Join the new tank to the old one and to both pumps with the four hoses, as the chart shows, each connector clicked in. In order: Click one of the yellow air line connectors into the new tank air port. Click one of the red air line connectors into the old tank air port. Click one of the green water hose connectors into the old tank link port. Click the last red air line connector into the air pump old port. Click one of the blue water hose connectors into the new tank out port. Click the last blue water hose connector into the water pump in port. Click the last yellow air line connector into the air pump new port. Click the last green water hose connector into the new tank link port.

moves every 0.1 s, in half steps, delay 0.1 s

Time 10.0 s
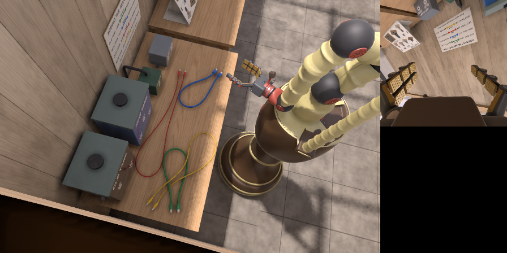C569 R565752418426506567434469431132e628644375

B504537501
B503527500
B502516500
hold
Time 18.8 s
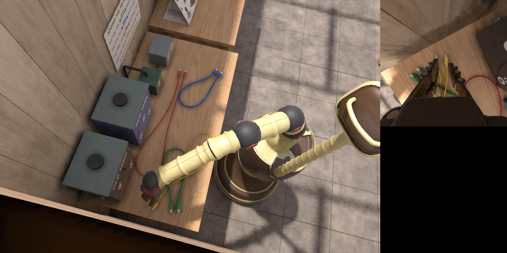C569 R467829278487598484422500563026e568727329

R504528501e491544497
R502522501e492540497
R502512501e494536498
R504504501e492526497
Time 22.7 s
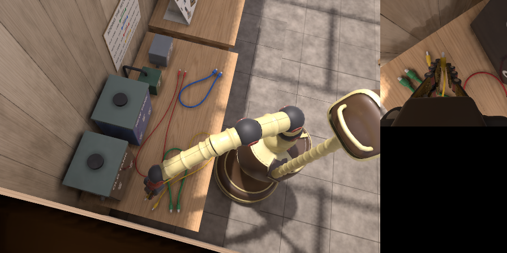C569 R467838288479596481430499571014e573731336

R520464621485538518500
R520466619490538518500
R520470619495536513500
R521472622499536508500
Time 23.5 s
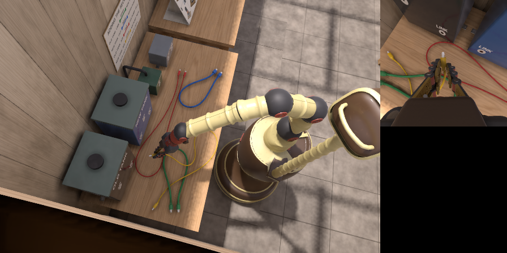C569 R475826339454588489476500597014e597713357

R523478624505538479500
R521476624504536476500
R516482618502536477500
R493496593501534479500
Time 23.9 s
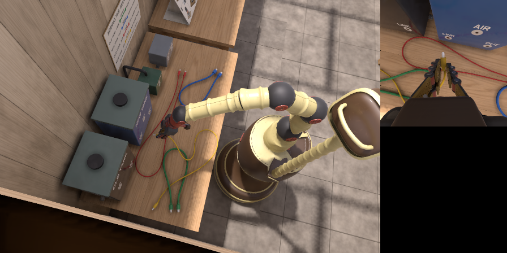C569 R479822364465594500502500600014e598711363

R471510566500528481500
R462518536501520484500
R467514516501512492500
R481504506501506496500
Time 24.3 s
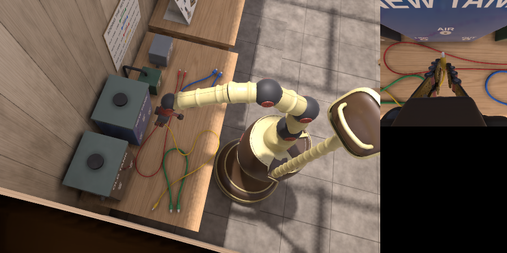C569 R475823379479598505522500598014e586715367

R494498504
R499498502
R500498500499500502500
hold
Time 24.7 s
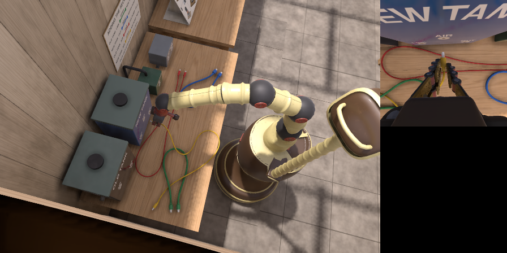C569 R472825380481598506525499597014e583717368

R502496501
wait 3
R503494499
hold
hold
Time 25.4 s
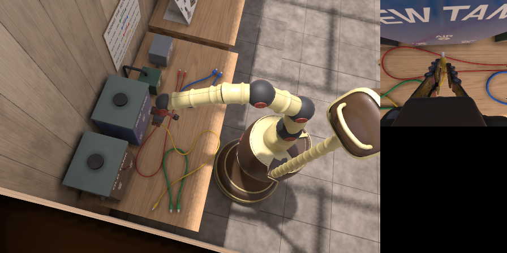C569 R472825380480598506525499597014e583718368

hold
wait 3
R486496510498502499500
R469498517
R464500519
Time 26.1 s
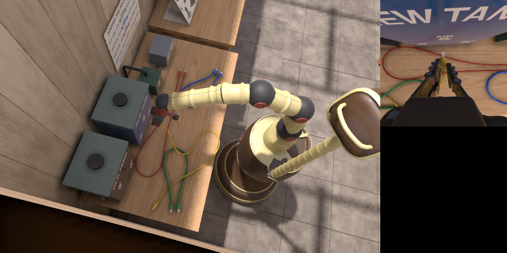C569 R471824380480598506525499597014e582718368

R469500515499500502500
R475494510
R478492507
R476494509501500504500
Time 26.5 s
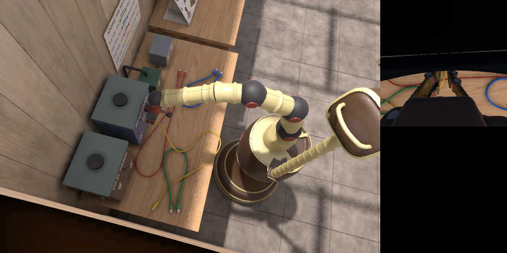C569 R463825383481598505525500597014e576722370

R471494509
R478494507
hold
hold
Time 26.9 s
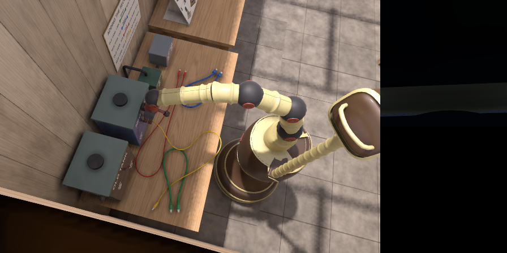C569 R461825384481598505525500597014e572724370

R497496503
R504498501501502503500
R506498500
R506498500500500500500
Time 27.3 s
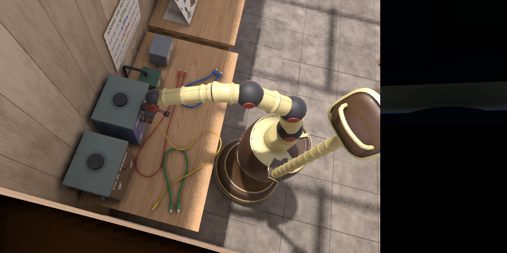C569 R461825384480598505525500597014e573724370

hold
hold
hold
R504498501500502500512
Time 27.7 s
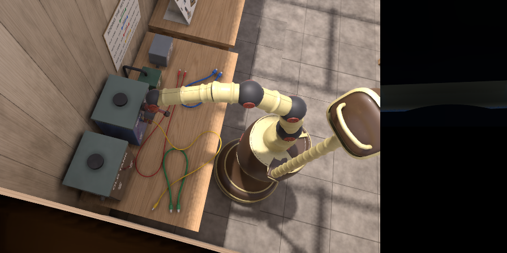C569 R461825384480598505525500597014e574723370

hold
hold
hold
R504496501
hold
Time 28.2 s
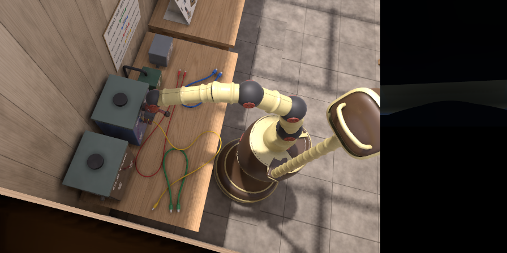C569 R461825384480598505526500597023e574723370

hold
hold
R511486498501500503500
R525468494502500505500
R548448502503504510500
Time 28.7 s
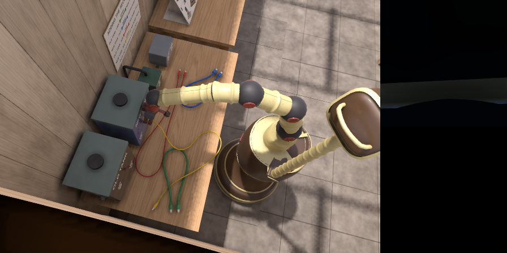C569 R461824384480598505526500597026e575722370

R567434521506514515500
R573452557507530517500
R563484594508546520500
R553514618511554518500
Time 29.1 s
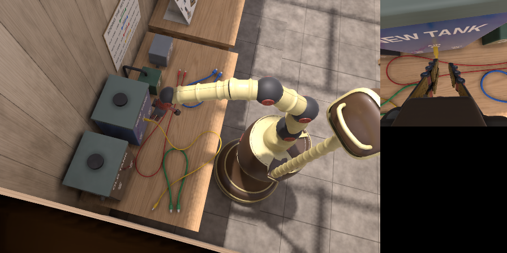C569 R473814388471595511536500593026e591712369

R548522624513558517500
R550520625513558513500
R554520625510558508500
R554522625507558505500
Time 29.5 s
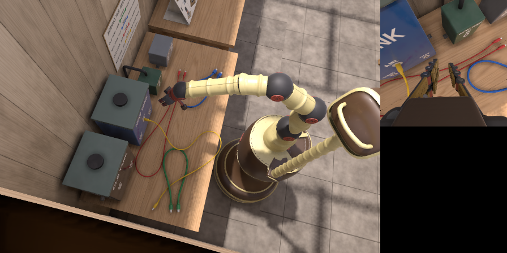C569 R483818413468590530569501572026e599711372

R552526624504558499500
R552528624497558497500
R552530624491558495500
R555532623485558495500
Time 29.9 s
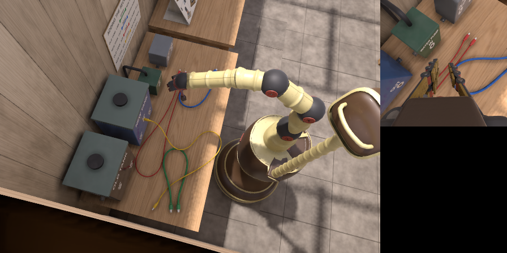C569 R494824438482589541592501538026e595715379

R554532620480558495500
R551532615478554497500
R546530607477550500500
R538524585482542502500
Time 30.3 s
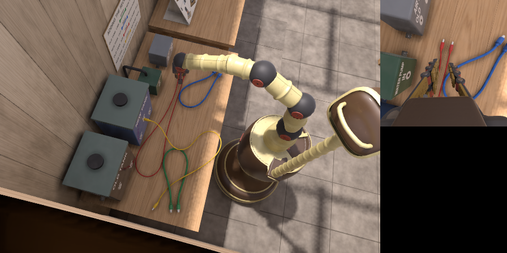C569 R504831463501595532600500499026e588722394

R528514558489528502500
R517506531496516501500
R510502514497508501500
R504500506
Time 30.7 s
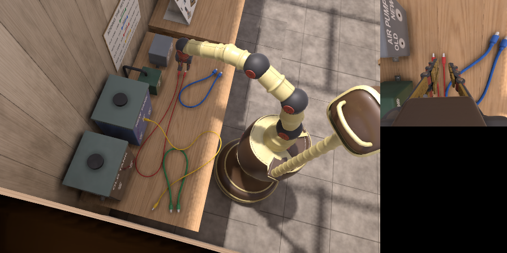C569 R510835477505598520597500476026e585727405

Re494522506
hold
hold
hold
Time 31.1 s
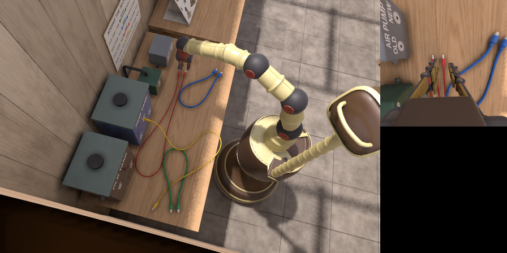C569 R511836478505598520597500475026e586729406

hold
R503498499500502500500
R501498496
R501498496500500500500
hold
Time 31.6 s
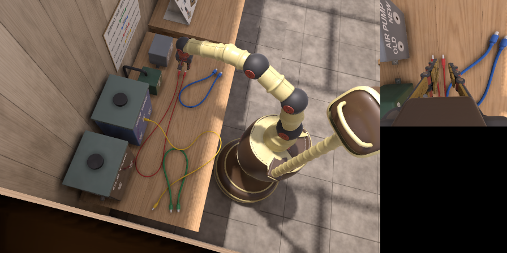C569 R511836478506598520597500474026e585729406

hold
hold
R501514498
R500534494502500501500
R499556489
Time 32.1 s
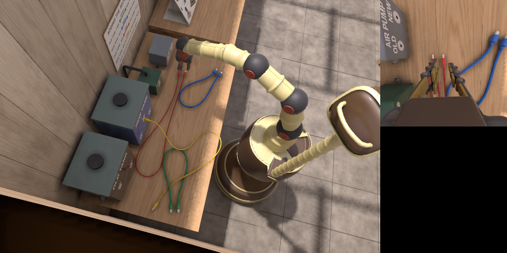C569 R511837478506598520597500475026e585729406

R499560489502502501500
R500556494
R501548496
R501534498
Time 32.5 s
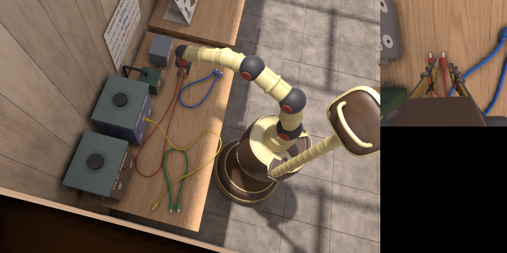C569 R510849476506598521596500473026e582734407

R503524499
R503510499
hold
hold
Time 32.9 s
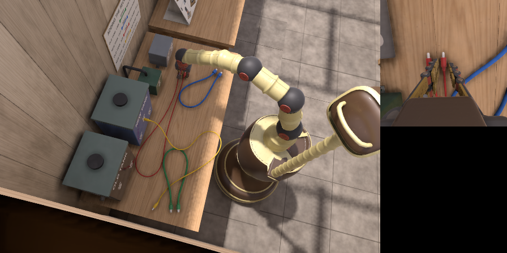C569 R510855476506598521596500474026e581736408

R503500499500500500474
hold
hold
hold
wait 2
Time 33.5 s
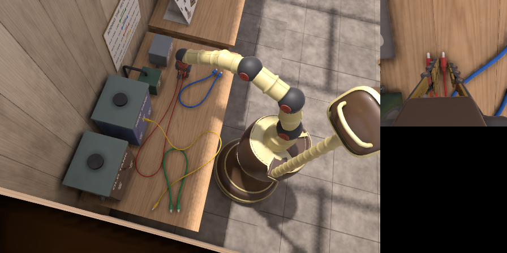C569 R510855476505598521596501473023e581736408

hold
hold
hold
hold
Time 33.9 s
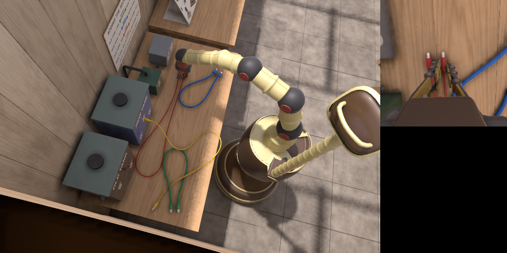C569 R510855476505598521596500474014e581736408

hold
hold
R503474499501496498500
R501446496501490498500
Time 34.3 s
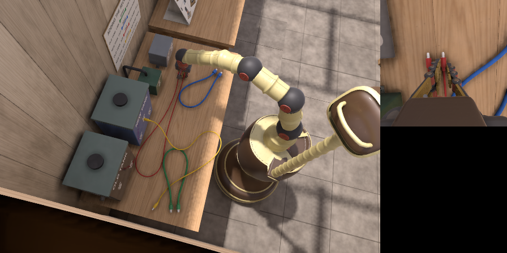C569 R510855476506598521596500474014e581736408

R495416484502484501500
R490406461504478499500
R479422425509476499500
R473450395511474498500
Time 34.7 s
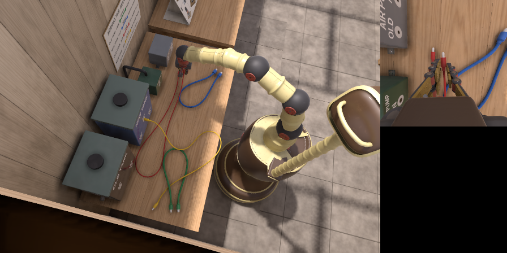C569 R509839471503597524599501487014e585728403

R468472379511474498500
R466472378511474498500
R468472379511476499500
R468470379512476502500
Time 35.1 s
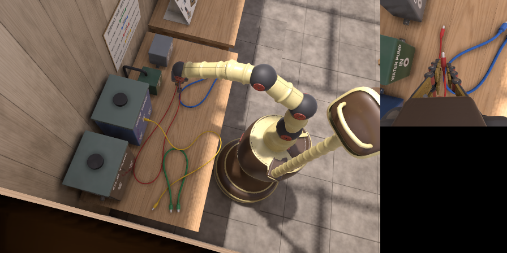C569 R502833446499594534600499505014e588721388

R468472379512474502500
R468472379512474502500
R470472380509476503500
R467472381509476503500
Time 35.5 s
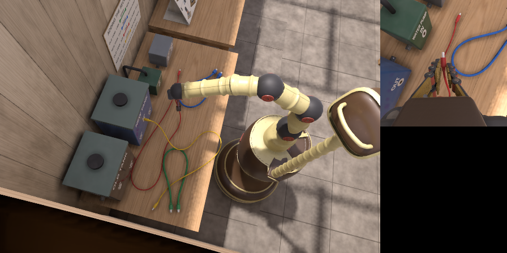C569 R494828420491590542597499523014e592717374

R467474381508474503500
R468476379508474503500
R468478379505474504500
R468480379503474503500
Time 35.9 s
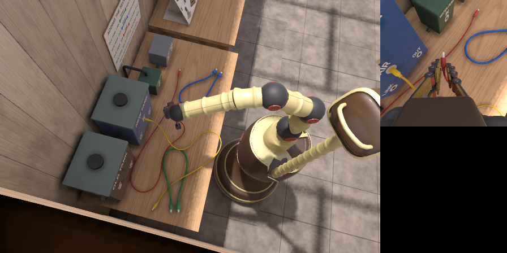C569 R487823394481587546592499540014e594715364

R468482377499474502500
R467486376498474499500
R467490376494474498500
R467494376492474497500
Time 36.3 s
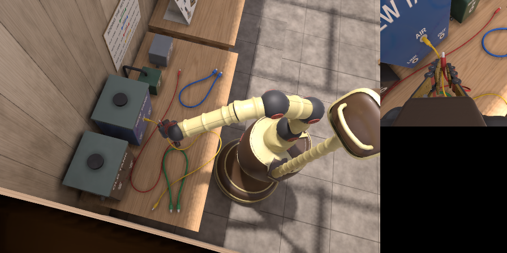C569 R480820368473586542583499556014e593715355

R467492376491474495500
R468496377492474493500
R467498376490474492500
R467498376489474494500
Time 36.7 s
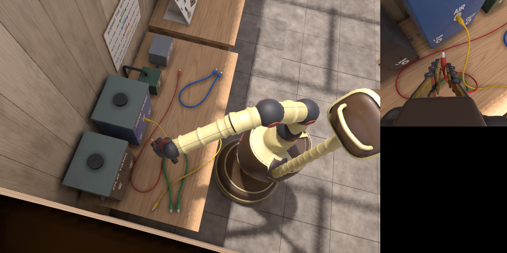C569 R473819342470589533571498571014e588717347

R468498377490474492500
R469498375490472492500
R467498374490472492500
R467496376493474491500
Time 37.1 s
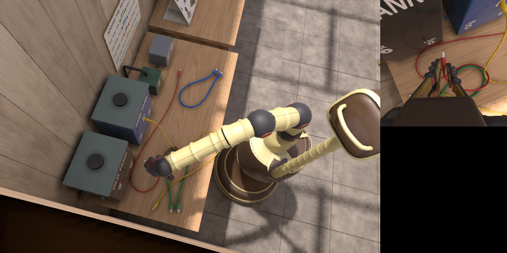C569 R466820316470593522556499583014e581721338

R468496379493474491500
R466500385493474491500
R455510415491472489500
R446520454491474489500
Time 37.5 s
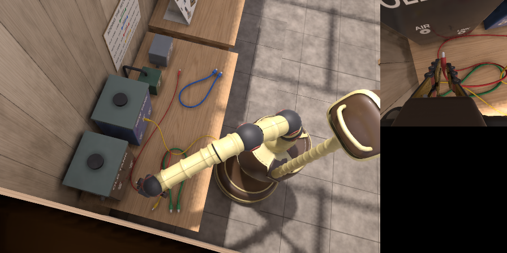C569 R458820290474596513540499592014e571730328

R449522489493478491500
R464516507496484494500
R482506511497490497500
R492500506
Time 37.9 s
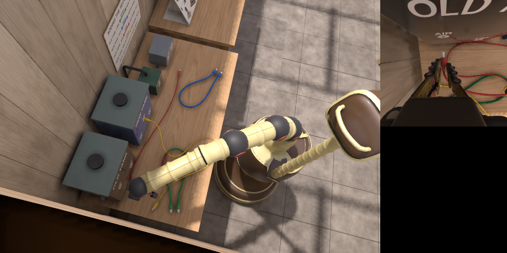C569 R449825287480598506526499597014e560742325

hold
Re486534493
hold
hold
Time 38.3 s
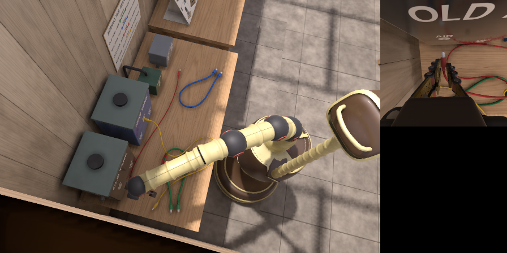C569 R448825288480598505525500597014e558744326

hold
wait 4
R505496504
hold
R505494504
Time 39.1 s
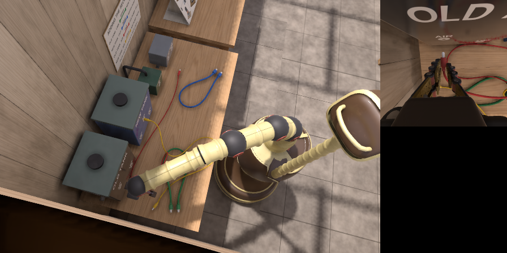C569 R448825288480598505525500597014e558744326

hold
hold
R485494507500498500500
R468494512499498497500
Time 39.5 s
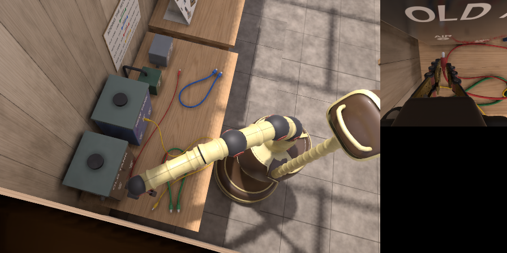C569 R448825288480598505525500597014e559744326

R465496515
R471498511
R477492507
R478490507501500504500
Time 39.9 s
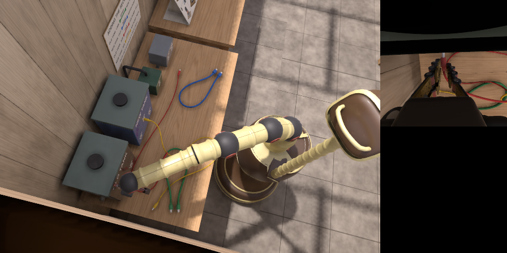C569 R441825291481598505524500597014e552751326

R478494507
R474494508
R478494507
R483494507500498506500
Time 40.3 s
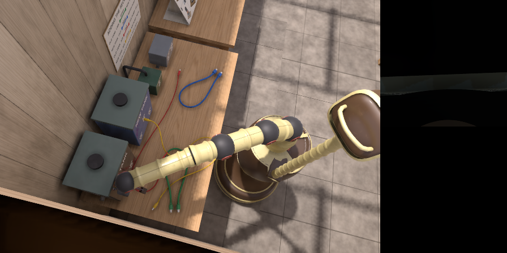C569 R438824291482598505524499597014e548758326

hold
hold
hold
R485494506
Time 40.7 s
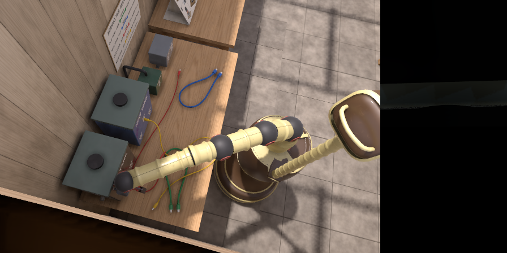C569 R437824291482598505523500597014e547759326

R492494506
hold
hold
hold
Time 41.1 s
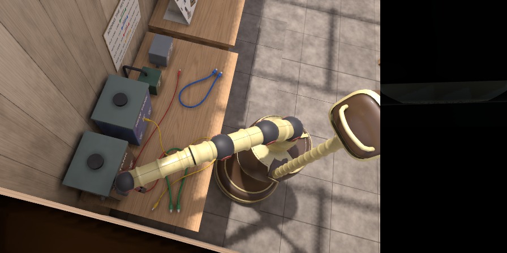C569 R436824292479598506523499597013e548758326

hold
hold
R492504506
R497506503
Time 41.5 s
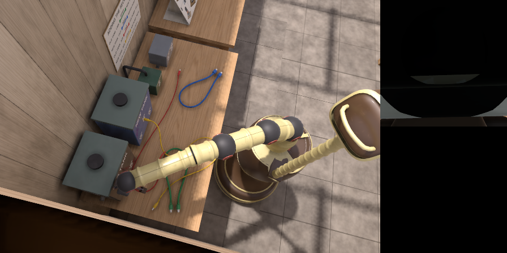C569 R436823292477597505524500597000e549757326

R506508502499500497500
R510508501499500497500
R510508501
hold
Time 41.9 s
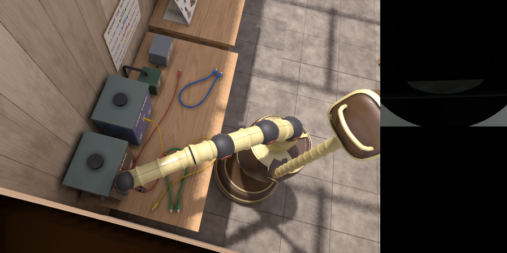C569 R436823292479598505524500597000e549757326

R506494500500500500500
hold
R506494500
hold
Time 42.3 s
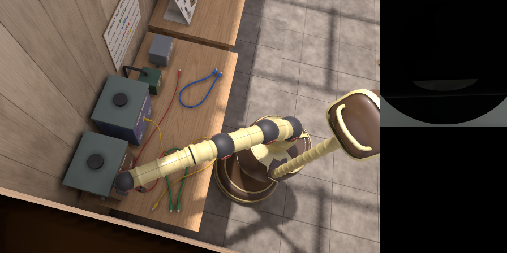C569 R436823291479598505524500597000e549756326

hold
R499496504499500502500
R492494506501500504500
R494496506
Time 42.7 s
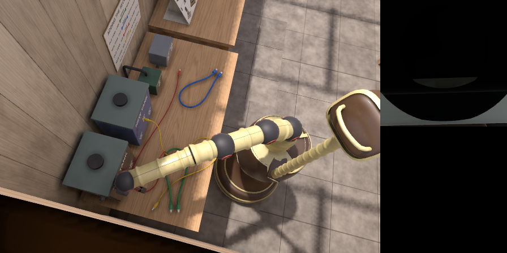C569 R436823291479598505524500597000e549756326

hold
R499496504500500500500
R503498503
hold
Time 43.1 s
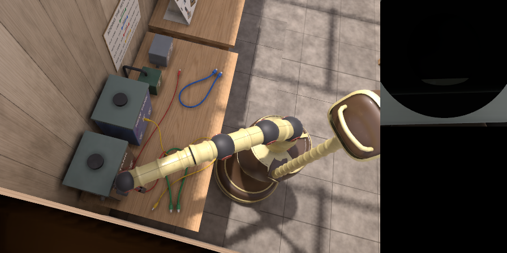C569 R436823291479598505524500597000e549757326

R503498503
hold
hold
R508498503500500500526
R509496503
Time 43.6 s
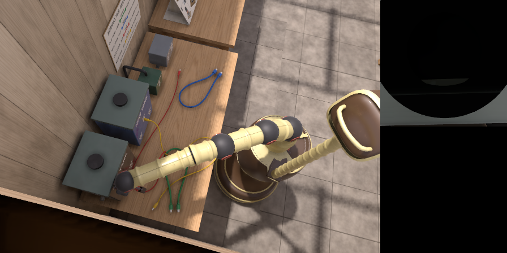C569 R436823291479598505524500597000e549756326

hold
hold
R506496500
hold
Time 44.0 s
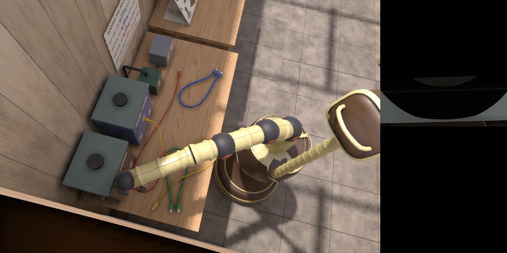C569 R437823292479598505524500597000e550755326

hold
hold
hold
hold
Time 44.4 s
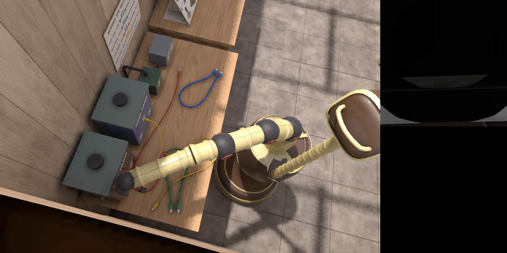C569 R437823292479598505524500597026e550755326

hold
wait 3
R507506505500502500500
R507514505498502499474
R508512503498502499500
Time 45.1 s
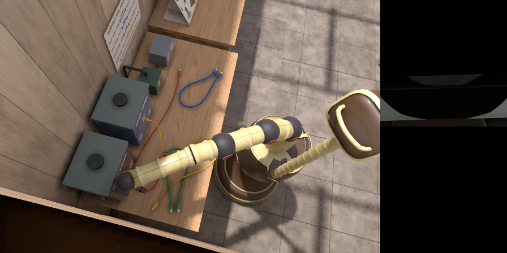C569 R437823292479598505524500597026e550754326

R506502502
hold
hold
hold
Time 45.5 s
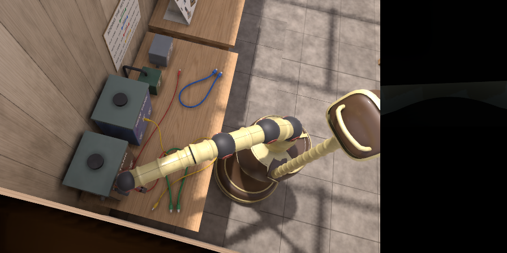C569 R437825292480598505525500597021e550755326

hold
hold
hold
hold
